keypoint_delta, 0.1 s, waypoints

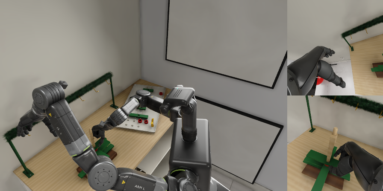R -279 868 774, -23 91 -34, -83 0 56, 22, tips 16 21 124, 15 73 126, 6 43 74, -10 40 66, -22 39 59. L -397 553 548, 0 100 0, 98 0 -21, 96, tips 15 12 123, 21 -106 124, 4 -106 125, -13 -107 122, -28 -104 102. Base. Camera 1031, -1 58 82, 100 2 0

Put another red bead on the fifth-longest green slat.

R523482541511499496500499495t500500500i501499500m500500500r500500500l500500500 L501500500498500501498499501 B501500500
